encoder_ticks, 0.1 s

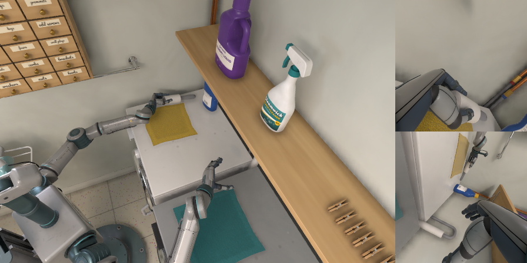R joints 126 81 84 101 -76 -54 -51, 617 -380 194, 84 -40 -37, 43 90 -1, 93, tips 15 -10 122, 22 104 119, 4 105 123, -13 106 119, -28 102 98. L joints 86 29 103 61 -154 -60 171, 853 201 76, 91 -35 -20, -36 -93 1, 33, tips 17 -16 122, 23 -58 122, 4 -70 122, -13 -68 120, -28 -62 108. Torso joints 572. Camera 200 -546 1056, 47 37 -80, 66 -75 5
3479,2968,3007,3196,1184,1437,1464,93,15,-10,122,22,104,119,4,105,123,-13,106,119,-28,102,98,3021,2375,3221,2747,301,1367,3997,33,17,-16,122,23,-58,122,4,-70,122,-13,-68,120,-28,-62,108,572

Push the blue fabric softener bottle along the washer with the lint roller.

3480,2969,3007,3197,1185,1437,1463,93,15,-10,122,22,104,118,4,106,123,-13,106,119,-28,102,99,3045,2254,3195,2545,274,1450,3981,18,17,-56,106,20,-40,115,5,-57,118,-11,-58,117,-28,-62,108,572
